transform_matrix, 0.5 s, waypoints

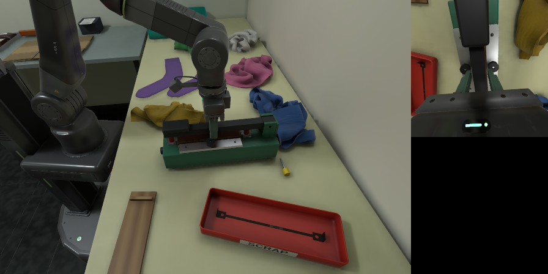R 555 -74 106, 0 0 -100, -20 98 0, 38. Base. Camera 597 -527 529, -10 70 -71, 99 10 -4
matrix: -0.980 -0.200 -0.001 0.555 -0.200 0.980 -0.002 -0.074 0.001 -0.002 -1.000 0.106; gripper: 0.038
base: 0.000 0.000 0.000

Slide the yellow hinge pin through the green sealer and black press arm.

matrix: -0.980 -0.200 0.001 0.560 -0.200 0.980 -0.002 -0.075 0.000 -0.002 -1.000 0.148; gripper: 0.034
base: 0.000 0.001 0.000
